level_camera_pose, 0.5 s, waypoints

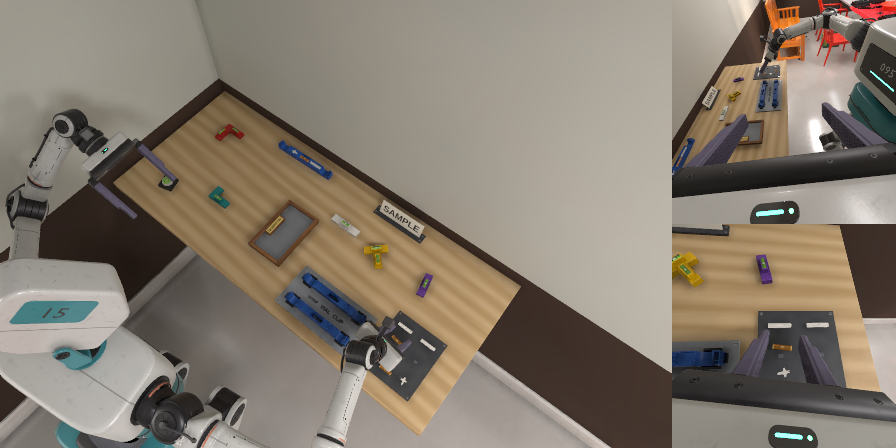R 157 1384 396, 45 80 40, 66 0 -75, 51. L -490 1076 679, 70 51 -50, -57 -2 -82, 128. Base. Camera 1439, -1 88 48, 100 2 0
R539846349545580540566500425051 L377769420570551450443498418128 B500500500

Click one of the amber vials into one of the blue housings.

R539852349544580541568500427051
